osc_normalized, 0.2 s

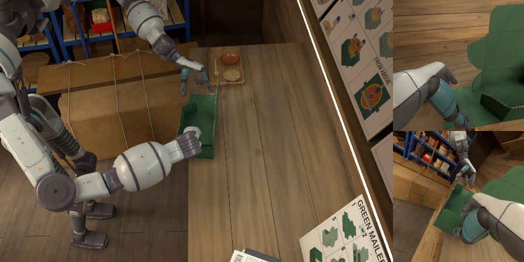R 666 -128 49, 4 16 -99, 8 98 17, 0, tips 22 46 152, 26 69 153, 9 57 77. L 662 213 71, 18 -46 -87, -98 -12 -13, 72, tips 22 6 153, 22 -118 156, 8 -54 93. Base. Camera 826 -1171 1278, -9 68 -73, 100 8 -5

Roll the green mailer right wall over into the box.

[0.000, 0.000, 0.000, 0.000, 0.000, 0.000, 1.00, 0.000, 0.000, 0.000, 0.000, 0.000, 0.000, 0.000, 0.000, 0.000, 0.086, -0.071, -0.023, 0.179, -0.025, -0.103, -0.09, -0.001, -0.010, 0.000, 0.001, 0.034, 0.000, 0.000, 0.000, 0.000, 0.000, 0.000, 0.000]
